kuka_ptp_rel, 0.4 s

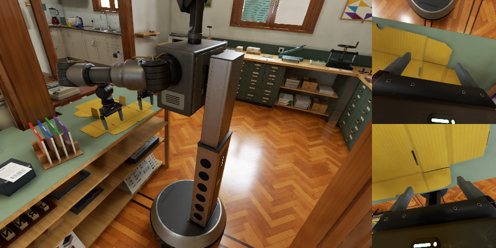R joints 81 23 -102 94 -75 -2 162, 483 -159 851, -12 5 -99, -2 -100 -5, 110. L joints 84 20 -107 93 -70 1 -17, 487 142 850, -12 -5 -99, 0 100 -5, 110. Torso joints 775. Base. Camera -362 818 1479, 40 -76 -52, -87 -49 5

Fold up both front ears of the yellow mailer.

R: PTP_REL {A1 -3.17, A2 -0.76, A3 -1.03, A4 -3.39, A5 2.38, A6 -1.66, A7 -3.23}
R: GRIP(110.0)
L: PTP_REL {A1 -3.18, A2 -0.98, A3 -1.17, A4 -2.70, A5 2.16, A6 -2.13, A7 -1.72}
L: GRIP(110.0)
